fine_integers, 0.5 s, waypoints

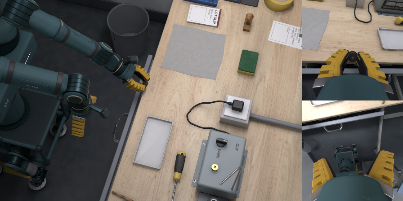R 558 -198 205, 0 0 -100, 0 -100 0, 87. L 673 66 45, 80 -6 -59, -10 -99 -3, 19. Camera 964 -810 1638, -13 45 -88, 96 27 -1
55771,-19783,20510,31415,2,-2,8701,67345,6596,4520,27869,-1581,14136,1886

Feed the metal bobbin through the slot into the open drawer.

55791,-19773,20472,31416,1,1,8699,65633,6926,519,24512,-693,19586,1488
